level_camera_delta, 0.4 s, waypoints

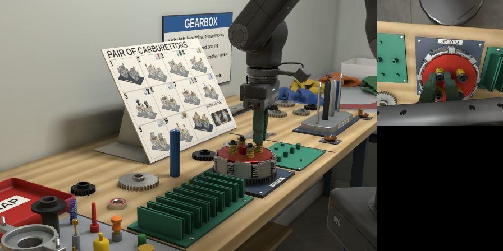R 160 303 1058, 0 100 0, -42 0 -91, 14. Base. Camera 394, 0 26 97, 100 -1 0

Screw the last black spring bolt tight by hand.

R500500501500394500500 B500500500
